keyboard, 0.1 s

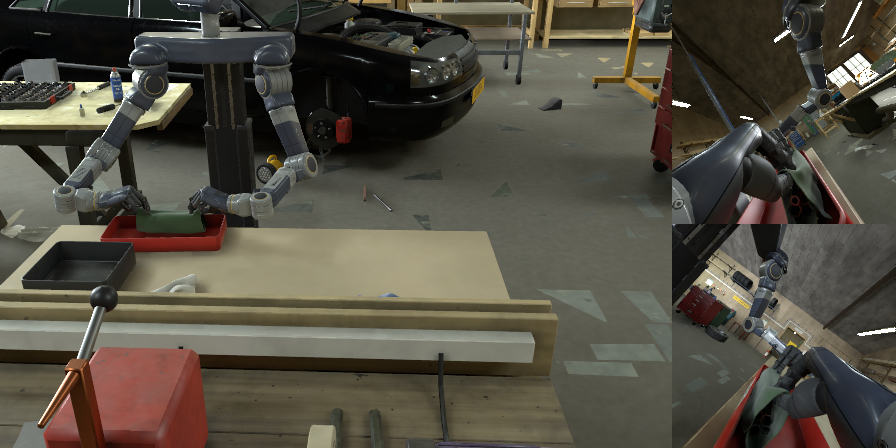R -609 841 1900, 71 70 11, 69 -72 11, 0, tips 14 38 125, 21 50 125, 7 49 126, -10 43 56, -22 42 51. L -458 840 1906, -77 62 17, 60 79 -13, 0, tips 14 -33 124, 23 -44 124, 6 -45 125, -10 -43 56, -22 -41 51. Base. Camera 1744, 0 43 90, 100 1 0

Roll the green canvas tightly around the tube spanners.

R> w2 L> w2
